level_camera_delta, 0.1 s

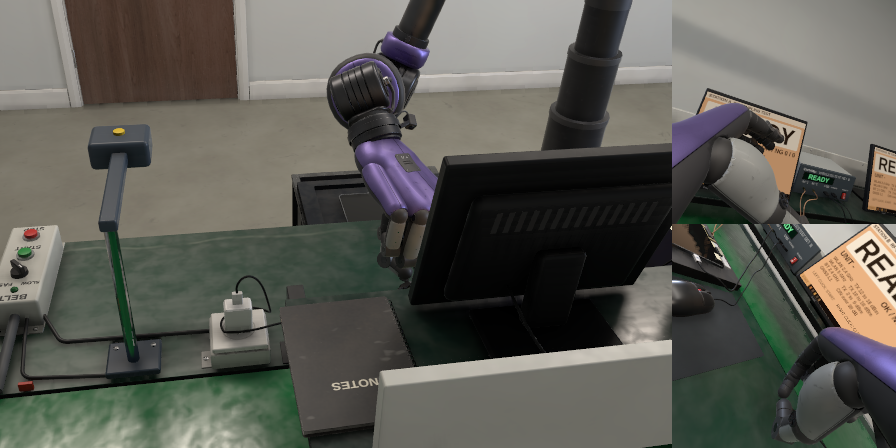R 152 739 921, -6 96 -29, 62 -19 -76, 0, tips 24 66 196, 31 95 200, 11 79 109, -17 76 98, -39 74 89. L 847 467 1035, -75 39 -53, -38 41 83, 168, tips 26 18 216, 37 -182 218, 7 -183 219, -22 -184 213, -49 -181 180. Camera 780, 2 56 83, 100 -3 0

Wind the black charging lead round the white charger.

R486500518502494501500t508525489i506472481m500500500r500500500l501499501 L500500500500500500500
